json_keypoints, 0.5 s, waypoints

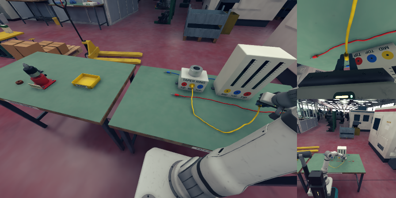R 497 -363 861, 53 -19 -83, 33 94 0, 14. Base. Camera -2 170 1308, 63 17 -76, 26 -97 0
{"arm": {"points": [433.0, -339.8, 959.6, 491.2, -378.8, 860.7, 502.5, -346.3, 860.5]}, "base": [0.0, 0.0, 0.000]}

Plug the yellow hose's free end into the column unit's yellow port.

{"arm": {"points": [444.2, -236.4, 949.0, 511.5, -247.8, 849.7, 511.5, -227.4, 849.5]}}
